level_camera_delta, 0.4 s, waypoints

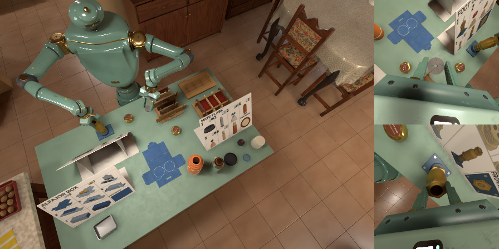R -603 1116 491, 0 100 1, 2 1 -100, 42. L -226 983 535, -25 83 -49, -90 -1 44, 41. Base. Camera 1303, 2 92 40, 100 -2 0

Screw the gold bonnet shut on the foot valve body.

R499501500501613501490 L500500500500500500494 B500500500
